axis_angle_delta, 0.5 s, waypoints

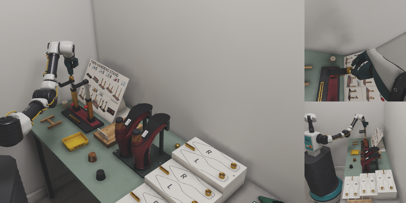R 692 -428 291, -1 -3 -100, 100 -2 0, 3, tips 15 39 124, 24 61 125, 6 54 125, -10 40 66, -22 39 60. Base. Camera -993 -502 1076, 83 -21 -52, -25 -97 0

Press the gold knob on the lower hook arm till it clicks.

position: -0.1 0.1 -1.2; rotation: 0.26 -0.97 -0.02 0.5; gripper: 0.0; thumb: 0.6 4.4 -2.7; index: -0.4 -2.3 -1.0; middle: -0.2 -2.2 -1.4; ring: 0.0 0.0 -0.3; little: 0.1 0.0 -0.3
base: 0.0 0.0 0.0
